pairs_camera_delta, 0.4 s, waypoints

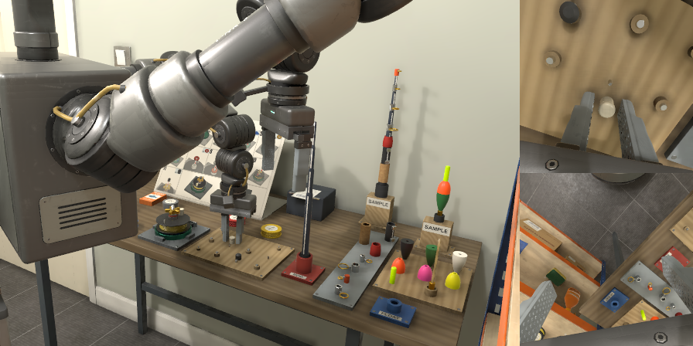R 39 0 802, -4 95 30, -40 -30 87, 110. L -72 169 1227, -4 95 31, -95 -14 29, 26. Camera 561, 4 -95 -31

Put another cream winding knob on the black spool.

R: position x=+0 y=+0 z=+0 | L: position x=+0 y=+0 z=+0 rotation rx=+0.0 ry=-0.3 rz=-0.1 grip=-26
